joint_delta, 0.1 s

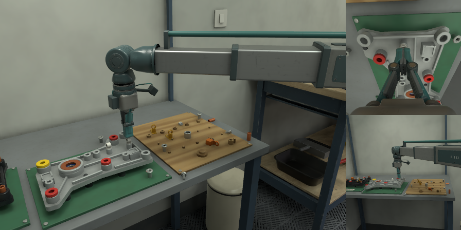R joints 45 90 177 177 0 -90 -46, 621 -579 90, 0 0 -100, -2 100 0, 0. Torso joints 657. Base. Camera 916 139 464, -50 -78 -38, -84 55 -1

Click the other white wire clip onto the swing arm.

R500488501501501510500500 B500500500
